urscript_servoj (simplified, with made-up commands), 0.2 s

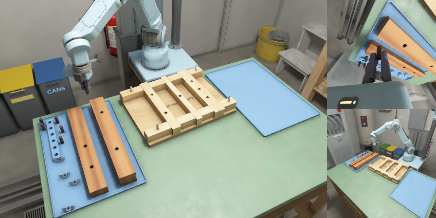R joints 38 29 -26 98 -3 66 -45, 347 -419 139, 0 0 -100, 66 75 0, 11. Torso joints 487. Base. Camera 1235 -483 821, -66 30 -69, 41 91 0
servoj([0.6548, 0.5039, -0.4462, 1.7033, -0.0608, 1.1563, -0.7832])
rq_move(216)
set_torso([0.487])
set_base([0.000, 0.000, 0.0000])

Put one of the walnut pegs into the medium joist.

servoj([0.5639, 0.4662, -0.4139, 1.7588, -0.0887, 1.1296, -0.7677])
rq_move(225)
